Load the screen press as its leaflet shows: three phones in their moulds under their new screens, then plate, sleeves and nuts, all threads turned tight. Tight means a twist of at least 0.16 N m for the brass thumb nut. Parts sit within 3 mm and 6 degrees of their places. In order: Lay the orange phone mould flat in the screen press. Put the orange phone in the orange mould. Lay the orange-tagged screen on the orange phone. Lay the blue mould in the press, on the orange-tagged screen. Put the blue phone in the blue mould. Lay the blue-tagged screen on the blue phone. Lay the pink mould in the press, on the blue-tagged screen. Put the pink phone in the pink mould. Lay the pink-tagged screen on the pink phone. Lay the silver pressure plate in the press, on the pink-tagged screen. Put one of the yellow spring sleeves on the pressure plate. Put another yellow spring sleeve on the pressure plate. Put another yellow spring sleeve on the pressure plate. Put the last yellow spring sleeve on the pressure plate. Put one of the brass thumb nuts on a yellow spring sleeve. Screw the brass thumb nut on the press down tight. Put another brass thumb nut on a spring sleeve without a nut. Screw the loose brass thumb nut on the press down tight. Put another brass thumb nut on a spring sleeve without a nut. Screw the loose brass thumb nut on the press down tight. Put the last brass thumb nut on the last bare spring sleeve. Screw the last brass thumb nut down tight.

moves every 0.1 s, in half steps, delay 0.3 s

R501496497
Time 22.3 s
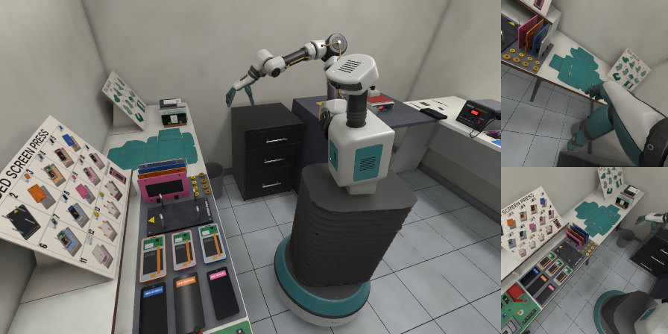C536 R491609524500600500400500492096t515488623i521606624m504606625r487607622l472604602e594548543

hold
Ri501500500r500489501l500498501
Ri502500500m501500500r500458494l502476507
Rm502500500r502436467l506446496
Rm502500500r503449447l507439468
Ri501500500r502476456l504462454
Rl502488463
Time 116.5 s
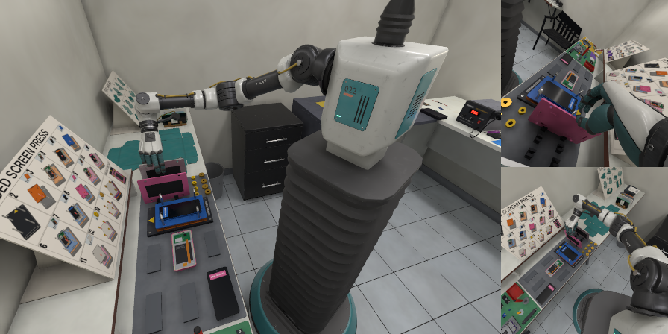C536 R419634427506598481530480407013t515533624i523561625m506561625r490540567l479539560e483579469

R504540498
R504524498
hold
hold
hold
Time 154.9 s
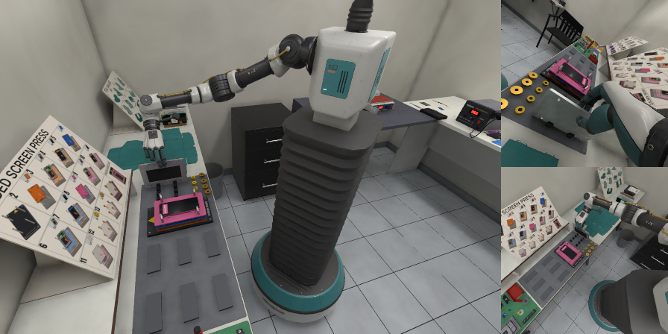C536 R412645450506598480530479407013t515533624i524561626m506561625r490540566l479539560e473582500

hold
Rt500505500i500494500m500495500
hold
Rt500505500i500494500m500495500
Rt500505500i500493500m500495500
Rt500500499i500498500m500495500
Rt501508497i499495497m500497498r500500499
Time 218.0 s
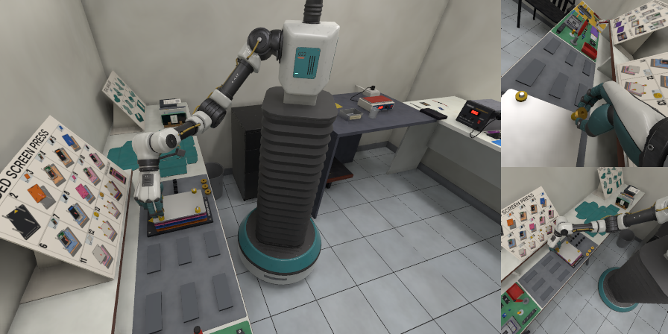C536 R427648388500600500514500401018t515529624i524562625m506561625r490543556l478542551e463601480

R501508502
R502504504
R503500503
R503496501
hold
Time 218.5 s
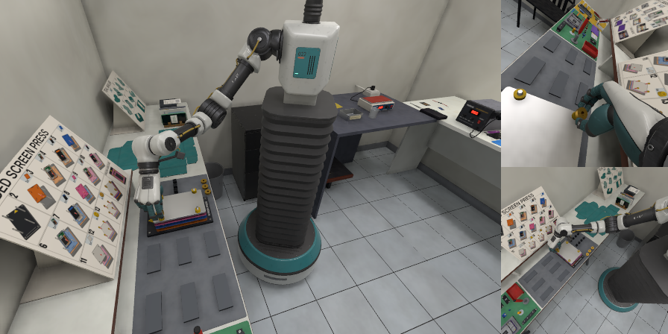C536 R427651388500600500514500401018t515529624i524562625m506561625r490543556l478542551e464601479

hold
R503498501
R503502501498504501500
R501502502498522501500
R501498502498542501500
R501498502500554500500t502522493
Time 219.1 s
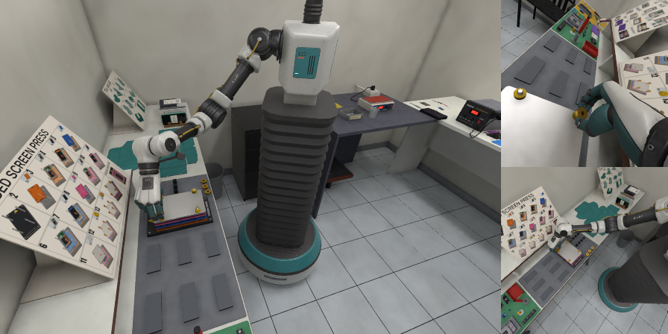C536 R427652388500600500514500401018t515529624i524562625m506561625r490543556l478542551e464601479

R501498502500556500500
R501498502501558502500
R502498504501558502500
R502498504500558500500
R501498502500554500500
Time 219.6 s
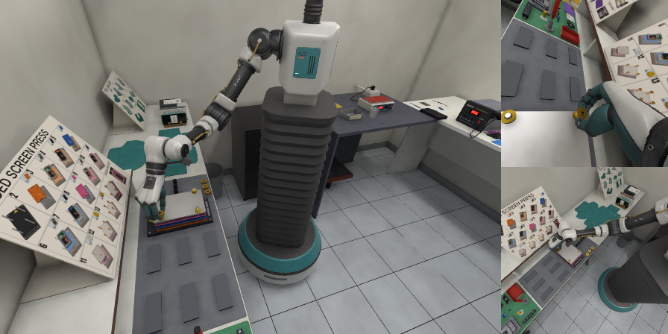C536 R427652388500600500476500403018t515528624i524562625m507561625r490543556l478542551e468606482

R503498501500536500500
hold
hold
hold
Rt501511497i499495499m500495498
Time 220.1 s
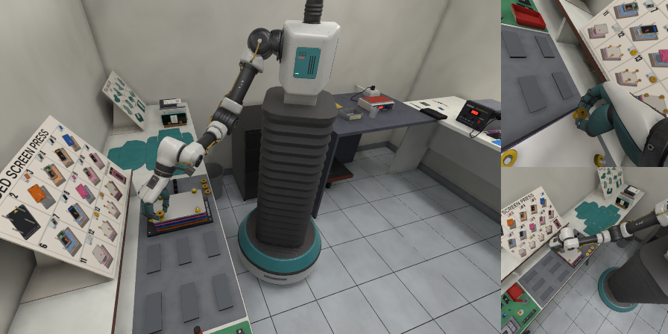C536 R427652388500600500440500420018t515529624i524562625m507561625r490543556l478542551e476610480

Rt499500500i500499500m500499500
Rt500498500i500502500m500502500
Rt500496500i500504500m500504500
Rt500491500i500510500m500512500r500499502l500499501
Rm500512500r501497503l501497503
Rt500496500m500507500r500498506l500499504
Ri499502500r500499504l500499503
Rt500501500l500499506
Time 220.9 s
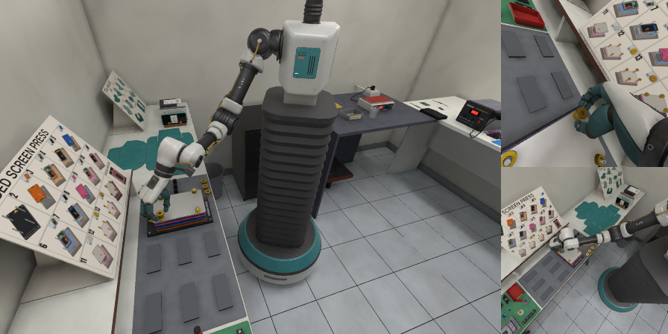C536 R426652388500600500440500420033t515522624i524569625m507569625r490542557l478541551e476610480

Rt500501500r500501504
R503494503500492500500
R505494502500480500500r500500502
R505494502500458500500r500500502
R503494503500430500500r500499501
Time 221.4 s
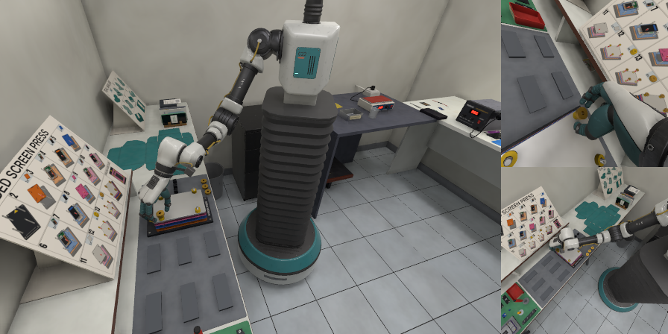C536 R427652388500600500440500420038t515520624i523573625m507573625r490541563l478539559e476610480

R502494504500412500500
R501492502500406500500
R502492499498424501500
R502492499497456499500
Rr500500501
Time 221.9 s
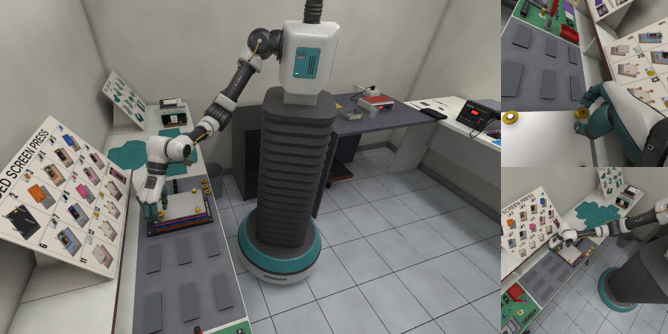C536 R427652389500600500487500401038t515520624i523573625m507573625r490540566l478539559e469606483

R503494503500498500500
hold
hold
R501498502l501500500
hold
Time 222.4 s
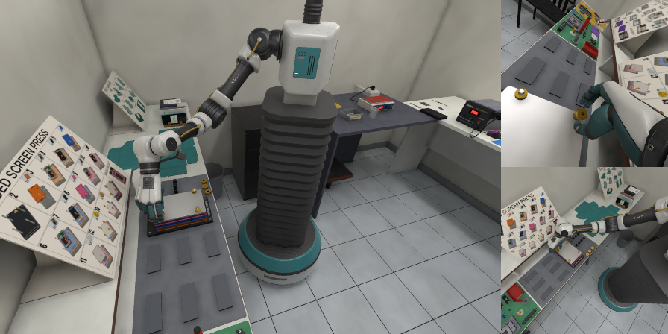C536 R427651388500600500514500401038t515520624i523573625m507573625r490540566l478539559e464602480

R492498493
R471498480
R469498470
R490498474
R516500488
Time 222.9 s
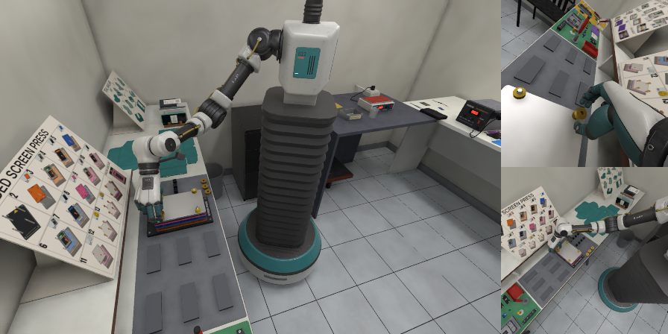C536 R426652387500600500514500401038t515520624i523573625m507573625r490540566l479539559e464601479

R529498506
R532496516
R535496510
R534496497t506502500
R531496481t507504500
